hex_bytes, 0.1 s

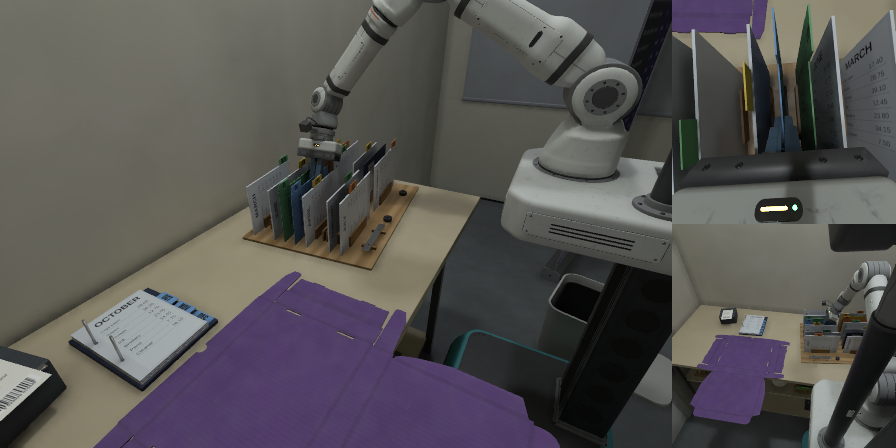R -71 405 899, -18 91 -38, -91 -1 41, 1. Base. Camera 535, -1 51 86, 100 3 0

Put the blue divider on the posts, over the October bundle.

8097FD7DC800800800FF0800800800
